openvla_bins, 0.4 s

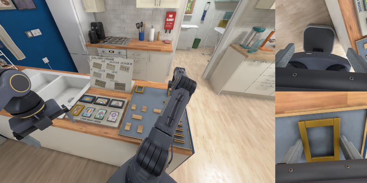R 316 15 908, -1 74 67, 98 15 -15, 74. L -309 148 378, 0 74 67, 64 -51 57, 110. Base. Head -50 42. Camera 645, 0 -74 -67

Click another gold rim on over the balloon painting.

111 114 108 129 127 127 144 128 128 128 128 128 128 255 128 128 128 128 128
